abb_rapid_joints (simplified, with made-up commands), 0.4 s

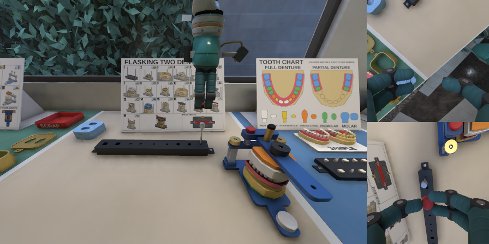R joints 93 36 -74 83 -90 88 69, 496 -46 958, 2 0 -100, -100 6 -2, 10, tips 0 -16 129, 12 9 131, -12 13 132. L joints 79 103 -63 126 -73 86 -95, 328 357 1039, 0 -1 -100, -74 -67 1, 39, tips 0 28 129, 12 -28 130, -12 -28 130. Torso joints 485. Base. Head 0 28. Camera 199 1 1069, 88 0 -47, 0 -100 0
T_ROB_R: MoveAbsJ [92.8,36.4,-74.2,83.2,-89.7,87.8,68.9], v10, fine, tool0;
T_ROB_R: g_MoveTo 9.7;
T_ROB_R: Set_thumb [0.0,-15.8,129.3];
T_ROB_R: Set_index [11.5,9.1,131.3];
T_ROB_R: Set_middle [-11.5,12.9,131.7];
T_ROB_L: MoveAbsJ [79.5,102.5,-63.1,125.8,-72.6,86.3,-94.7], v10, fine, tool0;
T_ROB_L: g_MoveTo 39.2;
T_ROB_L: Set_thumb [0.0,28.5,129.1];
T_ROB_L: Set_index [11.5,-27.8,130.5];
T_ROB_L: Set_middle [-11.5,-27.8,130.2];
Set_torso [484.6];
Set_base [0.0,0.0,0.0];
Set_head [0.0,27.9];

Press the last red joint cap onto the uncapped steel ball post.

T_ROB_R: MoveAbsJ [88.5,54.9,-71.3,100.3,-87.3,89.0,37.4], v300, fine, tool0;
T_ROB_R: g_MoveTo 0.0;
T_ROB_R: Set_thumb [0.0,-2.7,122.2];
T_ROB_R: Set_index [11.5,-1.9,124.3];
T_ROB_R: Set_middle [-11.5,-1.1,122.7];
T_ROB_L: Set_thumb [0.0,28.7,129.1];
T_ROB_L: Set_index [11.5,-28.0,130.4];
T_ROB_L: Set_middle [-11.5,-27.9,130.1];
Set_base [-0.1,0.0,0.0];
